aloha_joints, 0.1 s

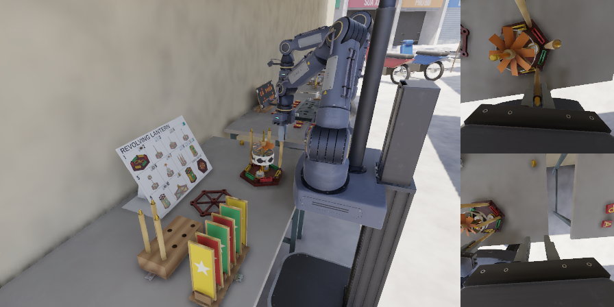R joints 14 -4 2 106 -21 74 -7, 340 -352 1148, 0 0 -100, 0 -100 0, 28. L joints -89 50 -44 108 25 52 17, 275 -97 1010, 1 2 -100, -27 -96 -2, 13. Torso joints 585. Base. Camera 8 988 1460, 40 -81 -43, -90 -43 -2
[-1.551, 0.880, -0.770, 1.891, 0.436, 0.903, 0.300, 0.12, 0.237, -0.062, 0.032, 1.843, -0.359, 1.299, -0.120, 0.25, 0.585, 0.000, 0.000, 0.000]

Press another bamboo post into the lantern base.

[-1.535, 0.895, -0.750, 1.882, 0.450, 0.889, 0.297, 0.00, 0.237, -0.062, 0.032, 1.844, -0.359, 1.299, -0.119, 0.25, 0.585, 0.000, 0.000, 0.000]
